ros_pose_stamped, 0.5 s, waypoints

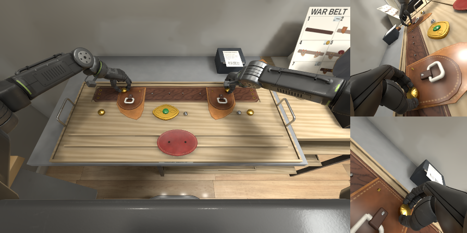R 591 -239 32, 0 0 -100, 100 1 0, 20, tips 13 24 104, 21 55 105, 4 57 105, -9 35 47, -18 35 43. L 592 232 32, 0 0 -100, -40 92 0, 20, tips 13 -24 104, 19 -57 105, 5 -56 105, -8 -35 47, -18 -35 43. Base. Head 0 58. Camera 124 1 552, 53 0 -85, 0 -100 0
right_pose: {position: {x: 0.5905, y: -0.2389, z: 0.0317}, orientation: {x: 0.703, y: 0.711, z: 0.002, w: 0.001}}
right_gripper: {position: 0.0199}
right_thumb: {thumb_x: 0.0129, thumb_y: 0.0235, thumb_z: 0.1042}
right_index: {index_x: 0.0206, index_y: 0.0554, index_z: 0.1053}
right_middle: {middle_x: 0.0044, middle_y: 0.0565, middle_z: 0.1053}
right_ring: {ring_x: -0.0087, ring_y: 0.0355, ring_z: 0.0473}
right_little: {little_x: -0.0182, little_y: 0.0351, little_z: 0.0426}
left_pose: {position: {x: 0.5916, y: 0.2316, z: 0.0320}, orientation: {x: 0.206, y: -0.979, z: -0.001, w: 0.001}}
left_gripper: {position: 0.0199}
left_thumb: {thumb_x: 0.0130, thumb_y: -0.0238, thumb_z: 0.1041}
left_index: {index_x: 0.0194, index_y: -0.0570, index_z: 0.1047}
left_middle: {middle_x: 0.0048, middle_y: -0.0556, middle_z: 0.1051}
left_ring: {ring_x: -0.0082, ring_y: -0.0354, ring_z: 0.0471}
left_little: {little_x: -0.0183, little_y: -0.0348, little_z: 0.0431}
base: {forward: 0.0000, left: 0.0000, turn_left: 0.000}
head: {pan: -0.002, tilt: 1.011}

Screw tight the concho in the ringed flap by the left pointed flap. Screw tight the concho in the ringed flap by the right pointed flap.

right_pose: {position: {x: 0.5905, y: -0.2409, z: 0.0317}, orientation: {x: 0.855, y: 0.519, z: 0.002, w: 0.000}}
right_gripper: {position: 0.0060}
right_thumb: {thumb_x: 0.0122, thumb_y: 0.0304, thumb_z: 0.1023}
right_index: {index_x: 0.0196, index_y: 0.0514, index_z: 0.1038}
right_middle: {middle_x: 0.0049, middle_y: 0.0523, middle_z: 0.1037}
right_ring: {ring_x: -0.0079, ring_y: 0.0349, ring_z: 0.0479}
right_little: {little_x: -0.0177, little_y: 0.0343, little_z: 0.0431}
left_pose: {position: {x: 0.5914, y: 0.2305, z: 0.0324}, orientation: {x: -0.039, y: -0.999, z: -0.003, w: -0.001}}
left_gripper: {position: 0.0050}
left_thumb: {thumb_x: 0.0127, thumb_y: -0.0305, thumb_z: 0.1021}
left_index: {index_x: 0.0194, index_y: -0.0537, index_z: 0.1041}
left_middle: {middle_x: 0.0048, middle_y: -0.0529, middle_z: 0.1040}
left_ring: {ring_x: -0.0082, ring_y: -0.0360, ring_z: 0.0470}
left_little: {little_x: -0.0178, little_y: -0.0341, little_z: 0.0432}
base: {forward: 0.0000, left: 0.0000, turn_left: -0.001}
